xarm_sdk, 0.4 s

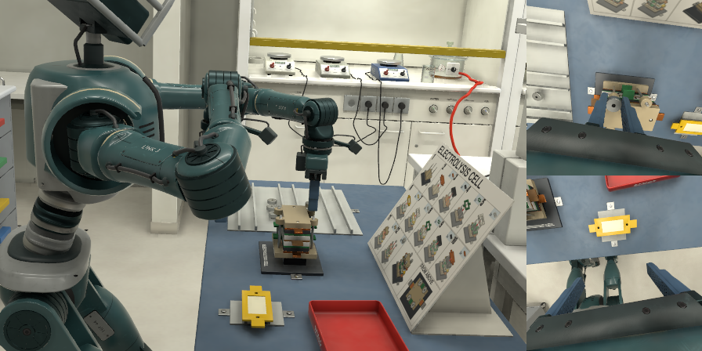R 256 -202 216, -1 0 -100, 0 -100 0, 110. L 501 55 127, 0 1 -100, -24 -97 -1, 24. Base. Camera 128 -1344 619, 17 94 -29, 99 -16 5
right.set_servo_cartesian([255.8, -201.7, 216.4, 179.8, 0.5, -0.1])
right.set_gripper_position(850)
left.set_servo_cartesian([501.4, 54.7, 127.1, -179.7, 0.1, -14.0])
left.set_gripper_position(189)
base.move(0.0, 0.0, 0.0)

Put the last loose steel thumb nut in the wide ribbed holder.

right.set_servo_cartesian([255.8, -201.8, 216.3, 179.8, 0.5, -0.1])
left.set_servo_cartesian([500.5, 53.6, 127.1, -179.6, 0.1, 38.7])
left.set_gripper_position(1)
base.move(0.0, -0.1, 0.0)
